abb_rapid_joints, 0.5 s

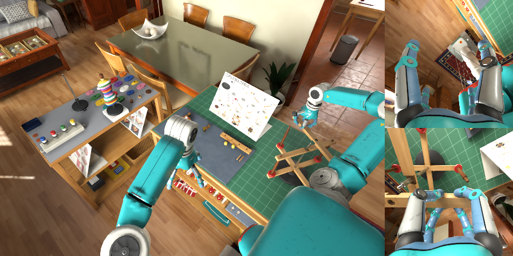R joints 45 127 -75 99 -61 64 -125, 231 -671 308, 1 -1 -100, 25 -97 1, 31, tips 0 -21 122, 22 0 122, 0 22 122, -23 0 122. L joints 111 24 -65 74 -71 105 -13, 418 -12 493, 1 0 -100, 0 -100 0, 126, tips 0 73 123, 73 0 123, 0 -73 123, -73 0 123. Torso joints 556. Base. Camera 148 231 1133, 45 -48 -76, -74 -67 -2
T_ROB_R: MoveAbsJ [44.9,126.6,-75.1,98.7,-60.8,64.3,-124.6], vmax, fine, tool0;
T_ROB_R: g_MoveTo 30.5;
T_ROB_R: Set_thumb [0.0,-21.5,121.8];
T_ROB_R: Set_index [22.0,0.0,122.2];
T_ROB_R: Set_middle [0.0,22.5,122.4];
T_ROB_R: Set_ring [-22.7,0.0,122.2];
T_ROB_L: MoveAbsJ [110.8,24.5,-64.6,74.0,-71.5,104.6,-13.1], vmax, fine, tool0;
T_ROB_L: g_MoveTo 126.1;
T_ROB_L: Set_thumb [0.0,72.7,123.1];
T_ROB_L: Set_index [72.8,0.0,123.1];
T_ROB_L: Set_middle [0.0,-72.8,123.1];
T_ROB_L: Set_ring [-72.7,0.0,123.1];
Set_torso [556.5];
Set_base [0.0,0.0,0.0];

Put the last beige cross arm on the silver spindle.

T_ROB_R: MoveAbsJ [44.5,125.2,-73.0,99.4,-62.9,65.9,-121.7], vmax, fine, tool0;
T_ROB_R: g_MoveTo 15.6;
T_ROB_R: Set_thumb [0.0,-2.9,111.3];
T_ROB_R: Set_index [-7.0,3.0,104.2];
T_ROB_R: Set_middle [0.0,-7.5,104.4];
T_ROB_R: Set_ring [6.3,3.0,104.2];
T_ROB_L: Set_ring [-72.8,0.0,123.1];
